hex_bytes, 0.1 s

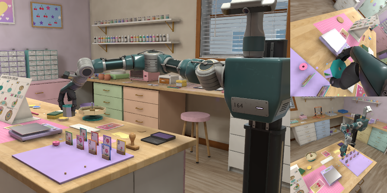R -367 288 1404, -1 100 0, -85 -1 53, 51, tips 15 11 124, 24 77 125, 6 77 125, -10 42 56, -22 42 51. Base. Camera 459, 0 16 99, 100 0 0

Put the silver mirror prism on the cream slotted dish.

6938158007F9802841A05800800800800800800800800800800800800800800800800800800
